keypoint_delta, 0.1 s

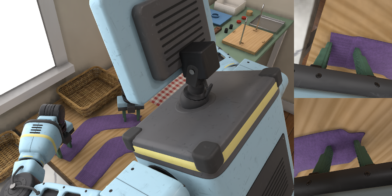R -69 873 816, 0 100 0, 99 0 11, 47. L -331 873 641, -1 100 0, 46 0 89, 47. Base. Camera 1687, 0 68 74, 100 0 0

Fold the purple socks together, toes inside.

R493504500512500499492500497 L503504505495500491505500509 B500500500
